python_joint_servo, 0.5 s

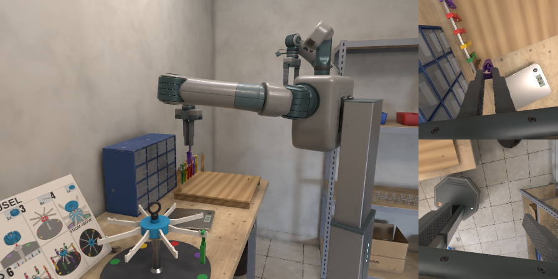R joints 135 67 -85 126 -46 114 -111, 337 -354 548, 0 0 -100, 0 -100 0, 128. L joints 99 47 -96 109 96 -88 -20, 579 248 290, 1 -1 -100, -99 -15 -1, 15. Torso joints 893. Base. Camera -336 1221 571, 62 -76 -19, -78 -63 0
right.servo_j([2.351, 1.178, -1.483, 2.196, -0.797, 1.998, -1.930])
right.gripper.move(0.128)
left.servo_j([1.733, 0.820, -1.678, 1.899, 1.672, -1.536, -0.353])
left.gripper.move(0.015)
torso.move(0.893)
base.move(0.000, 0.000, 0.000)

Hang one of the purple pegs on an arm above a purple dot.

right.servo_j([2.350, 1.177, -1.484, 2.197, -0.800, 1.997, -1.930])
left.servo_j([1.755, 1.253, -1.682, 2.032, 1.643, -1.599, -0.789])
left.gripper.move(0.000)
